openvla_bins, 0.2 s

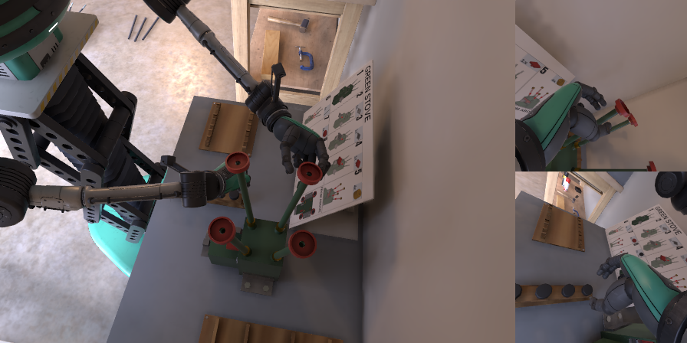R -73 37 866, 1 43 90, 62 -71 34, 48, tips 15 16 124, 24 78 126, 6 79 125, -10 40 66, -21 39 60. L 87 -2 630, -14 79 -60, -97 -22 -6, 34, tips 15 -23 124, 24 -71 125, 6 -71 125, -10 -40 66, -22 -39 59. Base. Camera 883, 2 -49 -87

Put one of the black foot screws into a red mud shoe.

132 133 148 121 124 132 128 128 128 128 128 128 128 128 128 128 128 128 128 128 128 128 128 128 128 128 128 128 89 128 128 128 128 128 128 128 128 128 128 128 128 128 128 128 128 128 128
